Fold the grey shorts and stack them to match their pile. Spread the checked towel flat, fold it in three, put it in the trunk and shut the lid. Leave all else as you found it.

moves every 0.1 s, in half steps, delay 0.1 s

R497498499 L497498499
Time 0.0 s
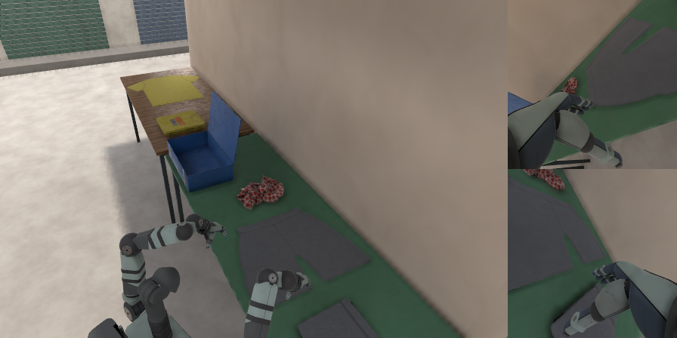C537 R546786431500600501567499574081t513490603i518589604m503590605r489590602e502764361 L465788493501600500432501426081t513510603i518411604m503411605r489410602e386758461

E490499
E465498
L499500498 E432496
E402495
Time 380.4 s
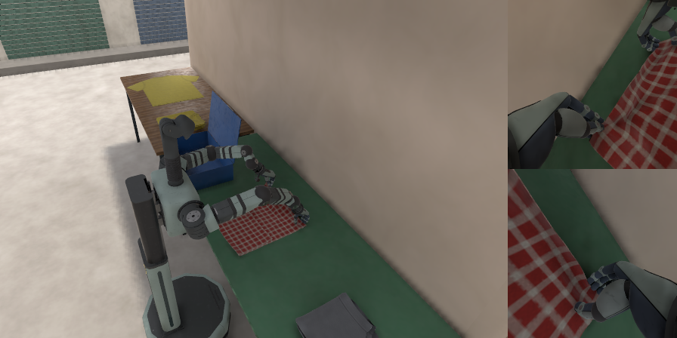C537 R570832567489599493582513555033t512516604i518563605m503562605r489563602e513740515 L532807617508600503405508471000t512465605i518459605m504460605r489461602e445767636

hold
R501496498t500499500m500501500
R504496500i500501500r500501500
R508496506501500498500m500501500
R509494509
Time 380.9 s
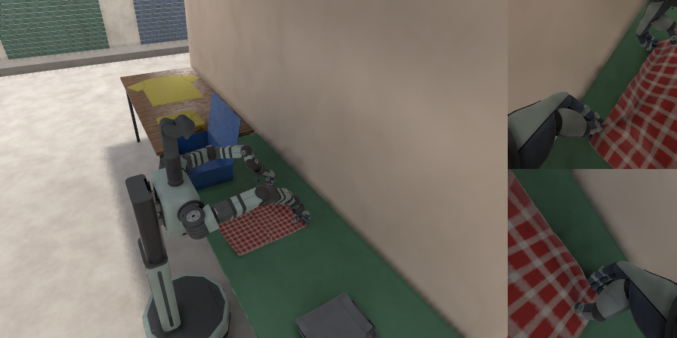C537 R571831568489599493582513555034t512516604i518563605m503563605r489563602e513741515 L532807617508600503405508471000t512465605i518459605m504460605r489461602e445767636

R509494509501500498500
R506498510501500498500
R500500513501502498500
R499498515
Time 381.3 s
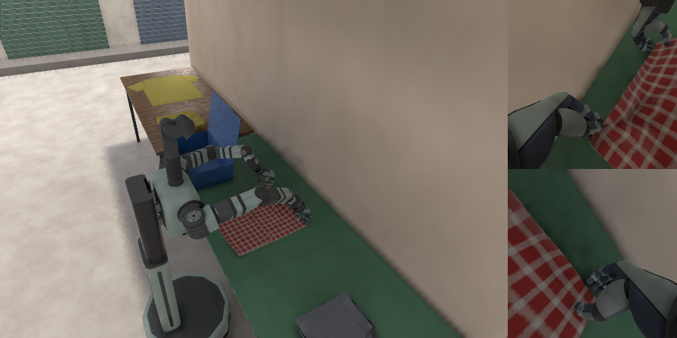C537 R573831571490599494583512555035t512516604i518564605m503563605r489564602e512744518 L532807617508600503405508471000t512465605i518459605m504460605r489461602e445767636

R496498518501502498500
R491500518
R491500513501500498500
R494500508
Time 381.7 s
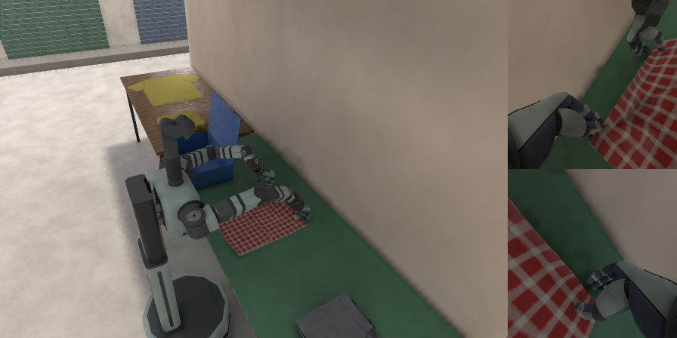C537 R572831575491599494583511554035t512516604i518564605m503563605r489564602e511745520 L532807617508600503405508471000t512465605i518459605m504460605r489461602e445767636

R496498504
hold
hold
hold
R496498500502502501500
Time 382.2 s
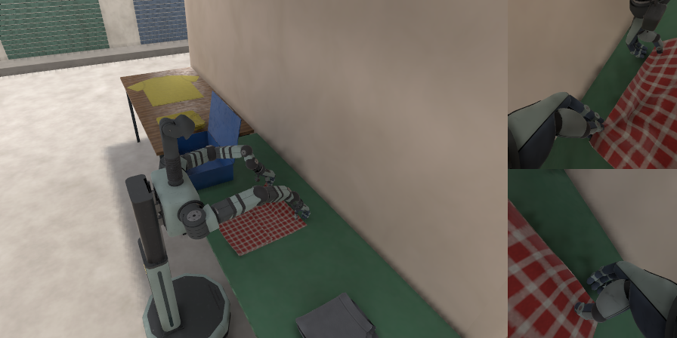C537 R572831576491599494583511554035t512516604i518564605m503563605r489564602e510746521 L532807617508600503405508471000t512465605i518459605m504460605r489461602e445767636

R496498504502504501500
R494500508504506502500
R493500510504506502500
R493500510504506502500
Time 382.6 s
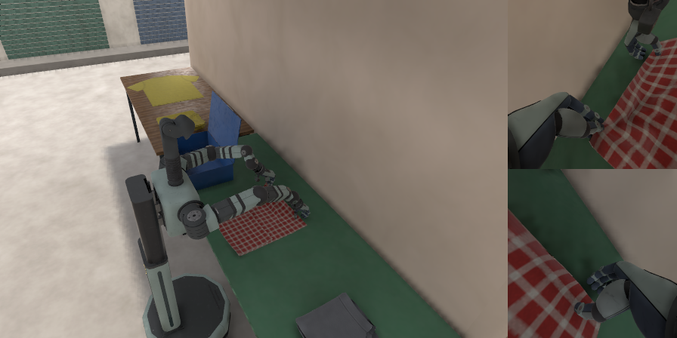C537 R571831578490599496585511552035t512516604i518564605m503563605r489564602e510747522 L532807617508600503405508471000t512465605i518459605m504460605r489461602e445767636

R492498512504506502500
R491498509504508504500
R489500508504508504500
R490500506504506502500
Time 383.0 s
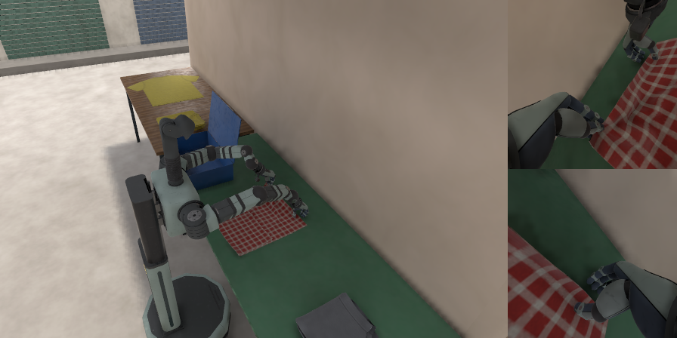C537 R570832580487599500587512547035t512516604i518564605m503563605r489564602e509748523 L532807617508600503405508471000t512465605i518459605m504460605r489461602e445767636

R490498506504506502500
R491498505505508503500
R490498502505508503500
R491498500503506504500
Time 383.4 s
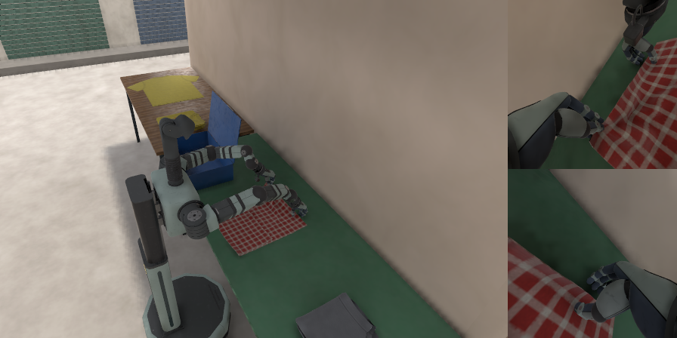C537 R568832582485599504589512543035t512516604i518564605m503563605r489564602e509748523 L532807617508600503405508471000t512465605i518459605m504460605r489461602e445767636

R490498502501504503500
R486500497
R483500494499502502500
R485496490
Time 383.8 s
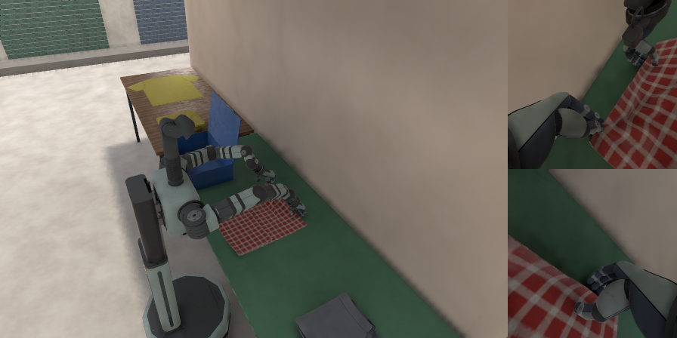C537 R566832582484599504590513541035t512516604i518564605m503563605r489564602e509747523 L532807617508600503405508471000t512465605i518459605m504460605r489461602e445767636

R485498490499502502500
R487494491500504500500
R487492494
R487494494500502500500
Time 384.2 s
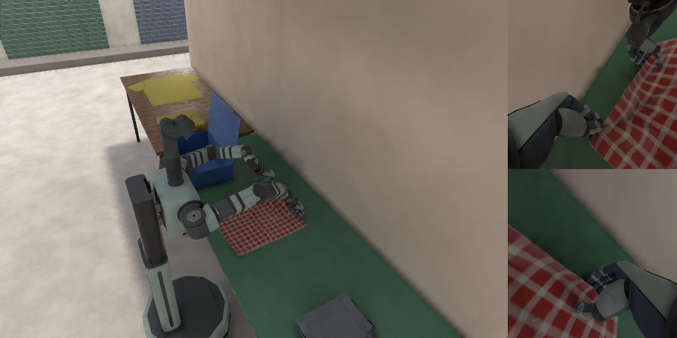C537 R563831581483599504591514539035t512516604i518564605m503563605r489564602e509743522 L532807617508600503405508471000t512465605i518459605m504460605r489461602e445767636

R490498493
R493500492
R493502492
hold
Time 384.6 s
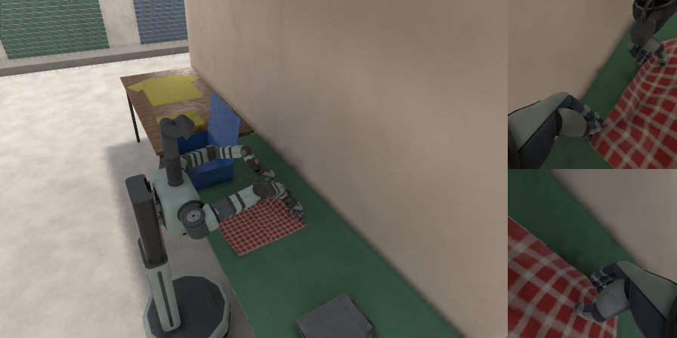C537 R562831580483599504591514539035t512516604i518564605m503563605r489564602e510742521 L532807617508600503405508471000t512465605i518459605m504460605r489461602e445767636

hold
hold
R500498496
R499498493
R501498489
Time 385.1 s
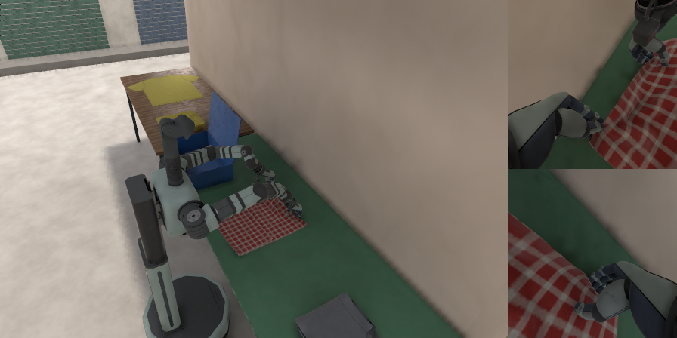C537 R562831579483599504591514539035t512516604i518564605m503563605r489564602e510742521 L532807617508600503405508471000t512465605i518459605m504460605r489461602e445767636

R502498487
R505498485501500498500
R505498485
R504498484
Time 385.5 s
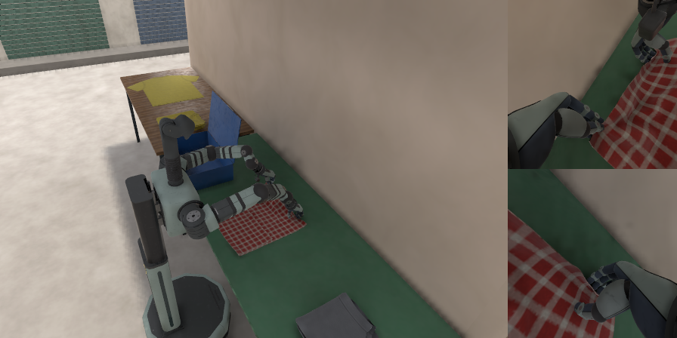C537 R563831577484599504591513539035t512516604i518564605m503563605r489564602e511741519 L532807617508600503405508471000t512465605i518459605m504460605r489461602e445767636

R503498486i500499500r500499500e508508488
R505498485
R505498485501500498500t500501500m500499500
R504498487
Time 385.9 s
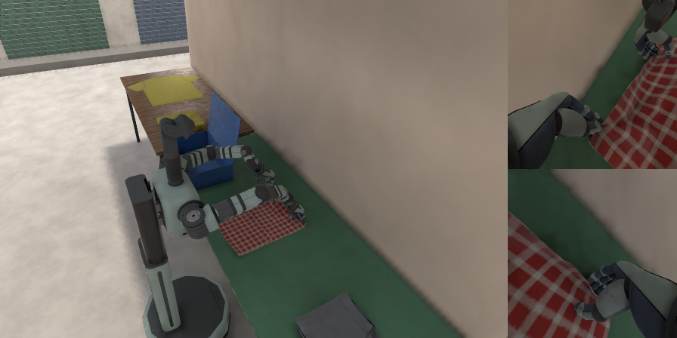C537 R564831574485599505591512539035t512516604i518563605m503563605r489563602e512741516 L532807617508600503405508471000t512465605i518459605m504460605r489461602e444766636

R505498485501500498500i500499500r500499500
R505498485499498497500t501504500i500498500m500499500r500496500
R504500487500496496500t500501500i500499500m500499500r500499500
R506500487t500503500i500498500m500499500r500497500
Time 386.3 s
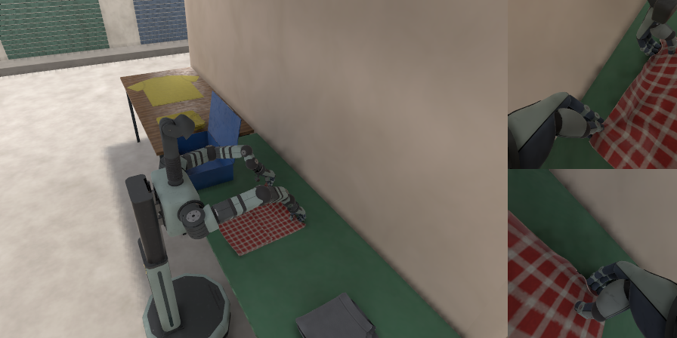C537 R566831572487599504591511540031t513518604i518561605m503562605r489561602e513740514 L532807617508600503405508471000t512465605i518459605m504460605r489461602e444767636

R507500486499498497500t500500501i500499500m500499500r500501500
R507500486500496496500t500504500i500498500m500499500r500497500
R504500487500496496500t500500499i499500500r500500499
R504500488t500499500i500499500m500499500
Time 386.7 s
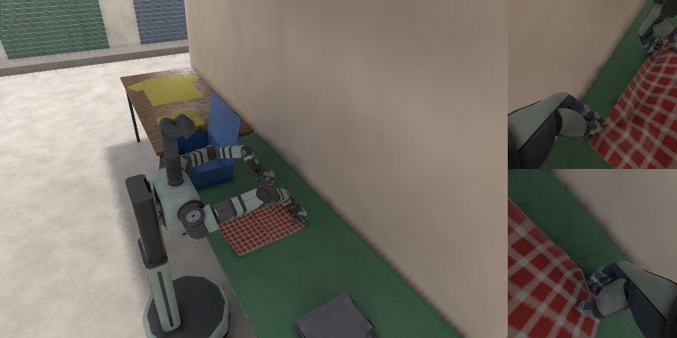C537 R568832569489599504590508542027t513520604i518560605m503561605r489559602e514740512 L532807617508600503405508471000t512465605i518459605m504460605r489461602e444767636

R504500491499498497500t500499500r500501500
R504500491
R502500492499498497500
hold
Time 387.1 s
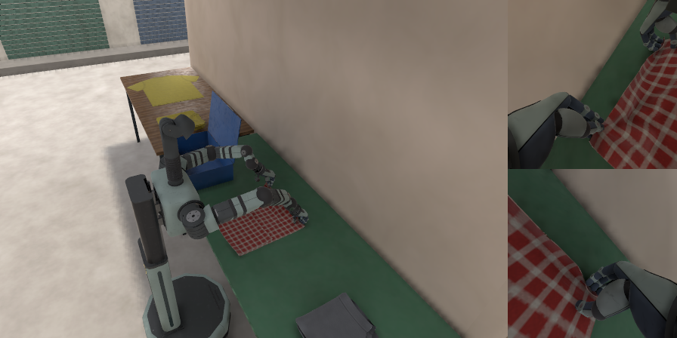C537 R569832568490599503590507543028t513519604i518559605m503560605r489560602e514740511 L532807617508600503405508471000t512465605i518459605m504460605r489461602e444766636

R499498497
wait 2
Rt500501500i500499500m500498500r500499500
R502498501501498498500t500505499i500498499r500495500
R504498502501496498500t500501500i500499500r500499500
R506500501499496497500t500504500i500496500m500496500r500496500
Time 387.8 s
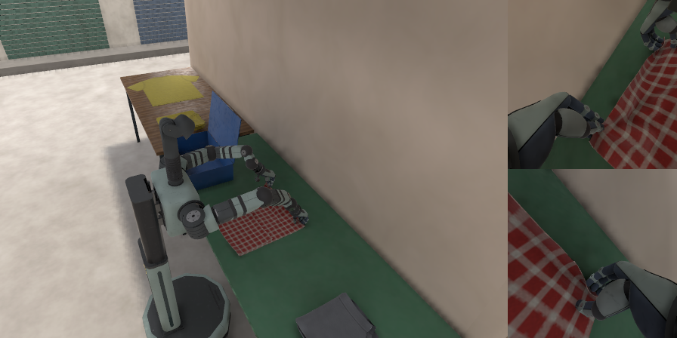C537 R570832568491600503589506545024t513521604i518558605m503558605r489558602e514740512 L532807617508600503405508471000t512465605i518459605m504460605r489461602e444766636

R506500501499496497500m500495500r500496500
R505500503500496496500t500504500i500496500m500495500r500495500
R504498502t500504500i500496500m500495500r500495500
R502498501500498496500i500496500m500495500r500495500
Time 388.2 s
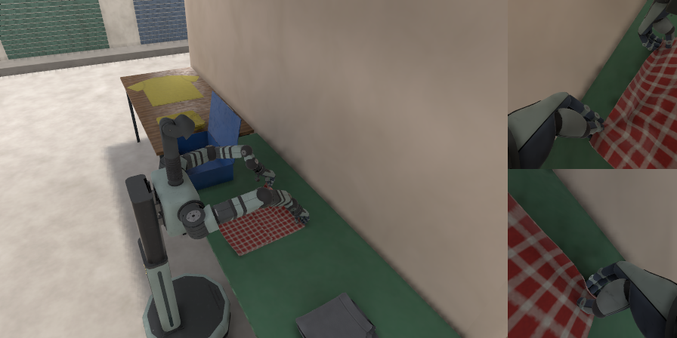C537 R571832568493600503588505547017t513524604i518555605m503554605r489554602e514741512 L532807617508600503405508471000t512465605i518459605m504460605r489461602e444766636

R502498501500498496500t500504500i500496500m500495500r500495500
R502500501500498496500t500504500i500496500m500495500r500495500
R502500501t500504500i500496500m500495500r500495500
Rt500504500i500496500m500495500r500494500
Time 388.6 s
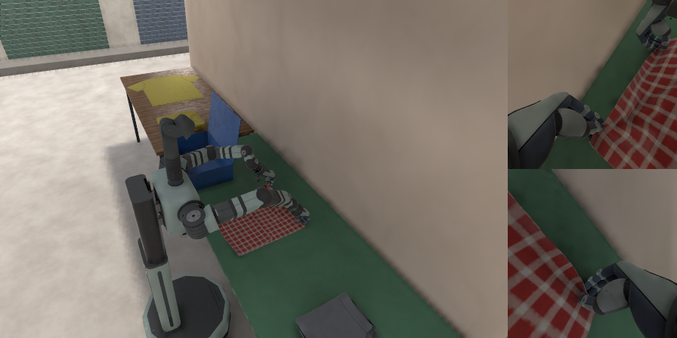C537 R572833569496600502588502548008t513528604i518550605m503548605r489548602e514742513 L532807617508600503405508471000t512465605i518459605m504460605r489461602e444766636

Rt500504500i500495500m500494500r500494500
Rt500504500i500495500m500494500r500494500
Rt500505500i500495500m500494500r500495500
Rt500506500i500494499
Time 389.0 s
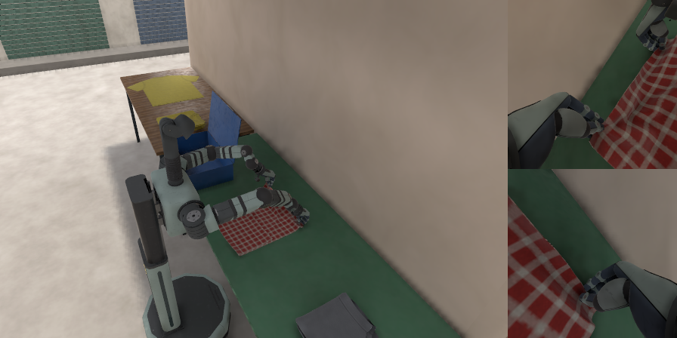C537 R573833569496600502588502548000t513531605i518545606m503542606r489540603e514742513 L532807617508600503405508471000t512465605i518459605m504460605r489461602e444766636

Rt500504500i500493498
Rt501514495i499491497m501494497
Rt502527488i498485493m501491494
R498500499t504535482i497481491m502488493
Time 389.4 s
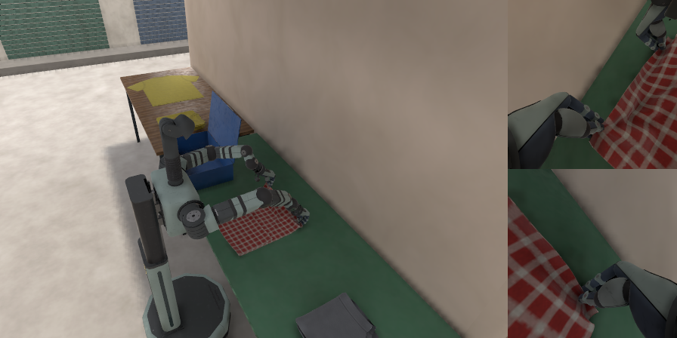C537 R573832569496600502588502548000t513531606i518543606m503541607r489538603e514742513 L532807617508600503405508471000t512465605i518459605m504460605r489461602e444767636

hold
Rm503490494
hold
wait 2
R496490496501496498500 L496498500
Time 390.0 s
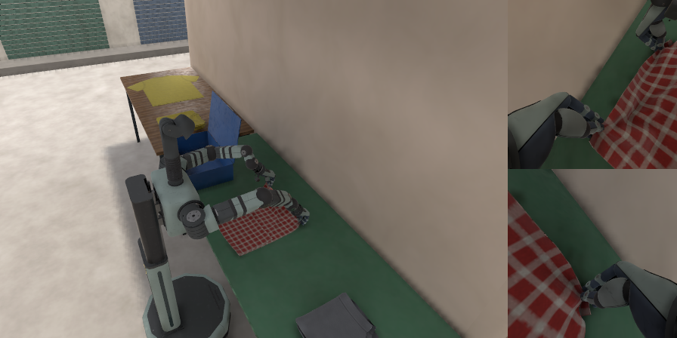C537 R573833569496600502588502548000t513534605i518542606m502539606r489538603e514742513 L532807617508600503405508471000t512465605i518459605m504460605r489461602e444766636

R492482494502494496500 L495498502499500497500
R487474489501492494500 L492496503
R486468488501490494500 L489496504501500498500
R482464487503488495500 L489496504
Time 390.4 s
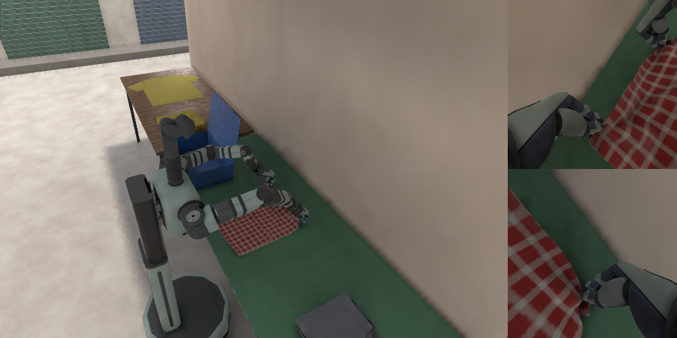C537 R571830568499600503586500551000t513534605i518542606m502539606r489538603e514738511 L532807617509600502405509471000t512465605i518459605m504460605r489461602e443767637

R481462484503488495500 L489496504501500498500
R481460484503488495500 L491494505
R478460485501486494500 L490494506501500498500
R478462485501486494500 L488492505502500496500
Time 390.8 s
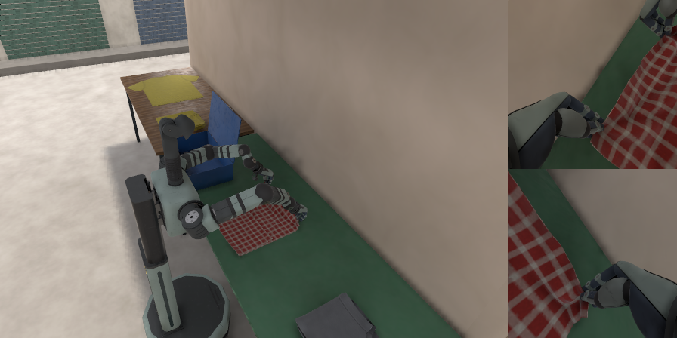C537 R568821565503600505580495560000t513534605i518542606m502539606r489538603e513727504 L530806619510599503405510471000t512465605i518459605m504460605r489461602e441767638

R478462485504488493500 L488492505
R479462483505490494500 L487492503500502496500
R478462482504490496500 L487490500500502496500
R477464484504490496500 L483490498503502495500
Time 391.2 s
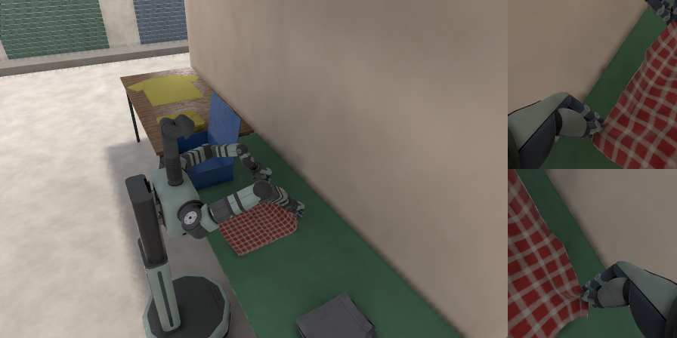C537 R563813562508599508574489566000t512534605i518542606m502539606r489538603e512719497 L528805620513599504405513472000t512465605i518459605m504460605r489461602e438767641

R477464484505490494500 L483486494503502495500
R476464481505492494500 L481486493501502494500
R476466481504492496500 L479484492501502494500
R475468483504492496500 L478486491502502496500e486492511
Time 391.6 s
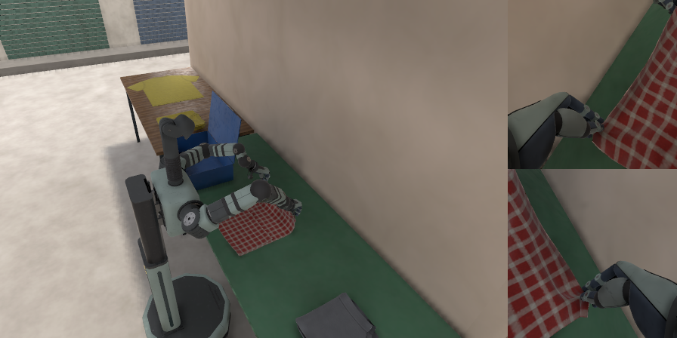C537 R559806559511599512569484570000t512534605i518542606m502539606r489538603e509713490 L524803619517598505405517473000t512465605i518459605m504460605r489461602e434767643

R478472485504492496500 L480486490502502496500e488488510
R484476488504494497500 L485488490e495488506
R487482489504496497500 L487490494501502498500
R492490494
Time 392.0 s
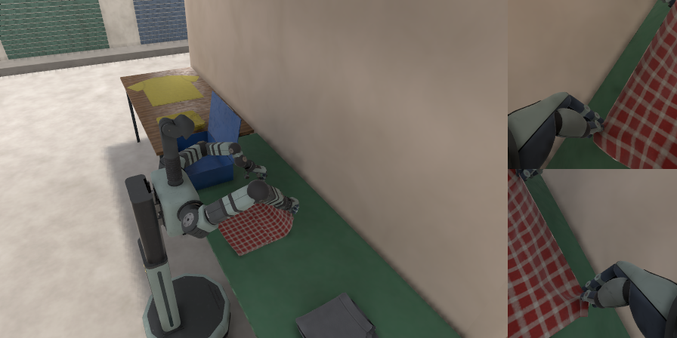C537 R555801557513598515565480573000t512534605i518542606m502539606r489538603e508710486 L521800618519598505405520474000t512465605i518459605m504460605r489461602e432764644

L496496498
hold
hold
hold
